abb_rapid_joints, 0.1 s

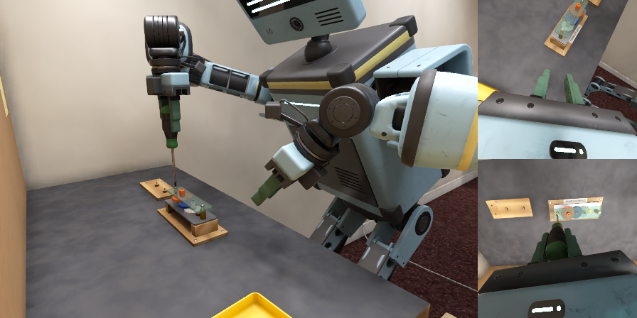R joints 136 20 -85 88 -75 101 -129, 509 -63 224, 0 0 -100, -33 94 0, 29. L joints 98 80 -64 139 -87 54 -3, 409 209 126, 32 -58 -75, -87 -49 0, 30. Torso joints 362. Base. Camera 658 642 322, -41 -88 -25, -91 42 -2
T_ROB_R: MoveAbsJ [136.4,19.5,-84.8,87.7,-74.7,101.2,-129.1], vmax, fine, tool0;
T_ROB_R: g_MoveTo 28.9;
T_ROB_L: MoveAbsJ [98.0,79.9,-64.3,139.0,-87.4,53.8,-3.0], vmax, fine, tool0;
T_ROB_L: g_MoveTo 29.8;
Set_torso [362.1];
Set_base [0.0,0.0,0.0];

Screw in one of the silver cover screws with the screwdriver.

T_ROB_R: MoveAbsJ [138.3,19.7,-87.8,87.9,-72.9,98.8,-104.1], vmax, fine, tool0;
T_ROB_R: g_MoveTo 0.6;
T_ROB_L: MoveAbsJ [98.2,79.8,-64.2,138.9,-87.2,53.9,-3.0], vmax, fine, tool0;
Set_torso [360.8];
Set_base [-0.2,-0.1,0.0];
